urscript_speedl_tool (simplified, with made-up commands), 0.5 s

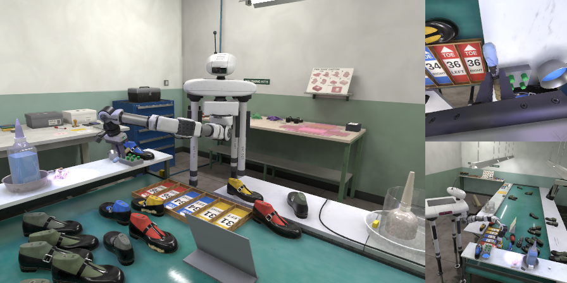R -453 399 1305, 15 95 28, -87 -1 49, 14. Base. Camera 1326, 0 24 97, 100 -2 0

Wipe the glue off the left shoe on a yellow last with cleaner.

speedl(in_tool([0.166, -0.243, 0.047, 0.30, 0.35, 1.38]), a=5)
rq_move(254)
set_base([0.000, 0.000, 0.000])
